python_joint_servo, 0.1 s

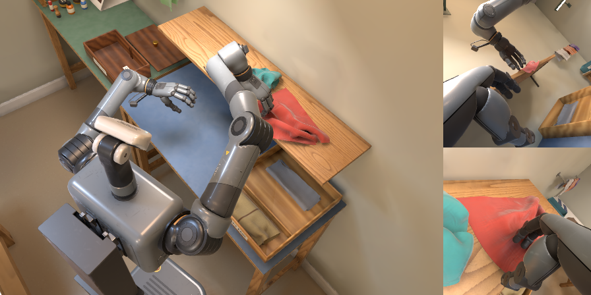R joints 123 25 -110 73 110 -100 140, 623 -36 1234, 2 2 -100, 16 -99 -2, 57, tips 17 10 124, 27 83 125, 6 84 125, -16 83 121. L joints 5 36 14 106 115 -73 -61, 529 223 1110, 27 -72 -64, -23 60 -77, 70, tips 17 -3 123, 27 -89 125, 6 -90 125, -16 -90 121. Torso joints 760. Base. Camera -198 -447 2259, 48 31 -82, 61 -79 5
right.servo_j([2.155, 0.439, -1.917, 1.267, 1.928, -1.742, 2.436])
right.gripper.move(0.057)
right.move_thumb(0.017, 0.010, 0.124)
right.move_index(0.027, 0.083, 0.125)
right.move_middle(0.006, 0.084, 0.125)
right.move_ring(-0.016, 0.083, 0.121)
left.servo_j([0.095, 0.633, 0.248, 1.855, 2.014, -1.273, -1.058])
left.gripper.move(0.070)
left.move_thumb(0.017, -0.003, 0.123)
left.move_index(0.027, -0.089, 0.125)
left.move_middle(0.006, -0.090, 0.125)
left.move_ring(-0.016, -0.090, 0.121)
torso.move(0.760)
base.move(0.000, 0.000, 0.000)

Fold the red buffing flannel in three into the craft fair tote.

right.servo_j([2.137, 0.397, -1.916, 1.191, 1.964, -1.801, 2.504])
right.move_thumb(0.016, 0.011, 0.124)
left.servo_j([0.095, 0.632, 0.248, 1.854, 2.014, -1.274, -1.059])
left.move_index(0.028, -0.089, 0.125)
left.move_middle(0.006, -0.089, 0.125)
left.move_ring(-0.017, -0.089, 0.121)
